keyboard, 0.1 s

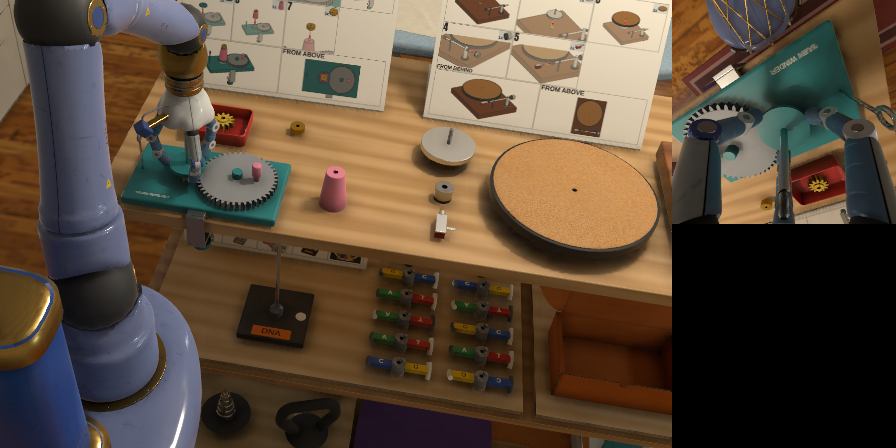R -178 916 1086, -1 100 -1, -37 1 93, 55, tips 0 -36 147, 31 17 146, -30 17 146. Base. Camera 966, 5 69 72, 100 -8 0

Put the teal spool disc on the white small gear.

> f1 x15
